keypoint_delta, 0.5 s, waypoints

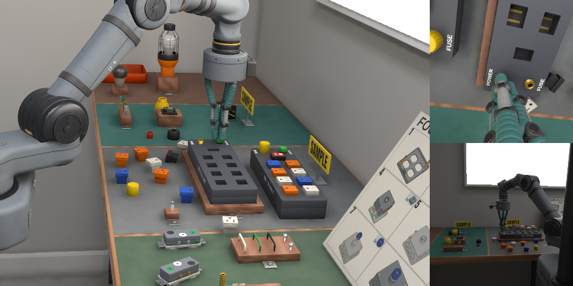R 50 531 1510, 0 100 0, -41 0 -91, 5. Base. Camera 1425, 3 34 94, 100 -7 0

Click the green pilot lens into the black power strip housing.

R484488498517501535481501464 B500500500
